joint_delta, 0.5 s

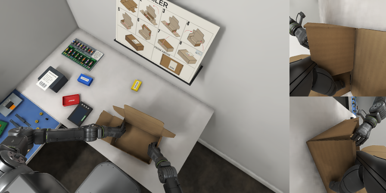R joints 35 44 -79 93 70 -14 -80, 461 -94 35, 63 12 -77, -20 98 0, 11, tips 13 27 104, 18 50 105, 4 51 105, -10 49 103, -23 47 92. L joints 2 40 -48 103 5 -20 -38, 433 132 31, 75 13 -65, -12 99 7, 0, tips 14 -34 104, 17 -44 105, 5 -43 105, -10 -42 102, -23 -40 92. Torso joints 833. Base. Camera 325 -120 1112, 29 23 -93, 61 -79 0

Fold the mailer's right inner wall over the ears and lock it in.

R501496506498485483515489t501514495i499493497m500496498r500497499l500499500 L505493496472501520503500t503469482i498519490m500507496r501504498l501501499 T499 B500500500
